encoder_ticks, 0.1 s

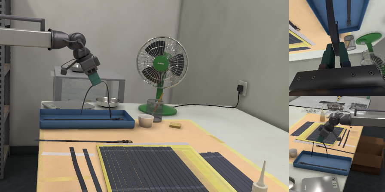R joints -13 188 207 -7 -61 15, 917 179 940, 50 0 -86, -1 100 0, 14. Torso joints 629. Camera 709 -1114 1171, 31 93 -21, 95 -29 10
1900,188,207,1965,1358,2214,14,629

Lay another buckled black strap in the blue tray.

1892,206,225,1995,1254,2198,13,629
